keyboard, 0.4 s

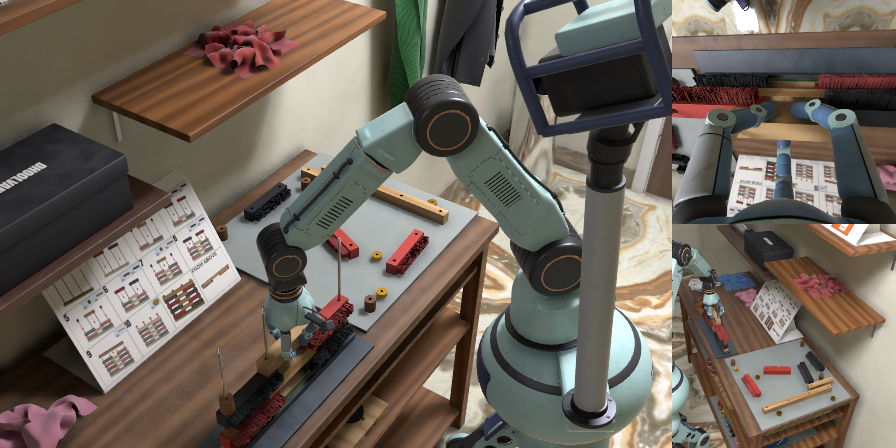R -91 1135 1094, 3 99 11, -92 7 -39, 28, tips 0 -20 145, 17 9 145, -24 13 147. Base. Camera 1289, 0 61 79, 100 1 0

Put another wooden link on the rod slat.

> f2 x15 thumb 0 -1 1 index 4 -4 1 middle -9 6 4
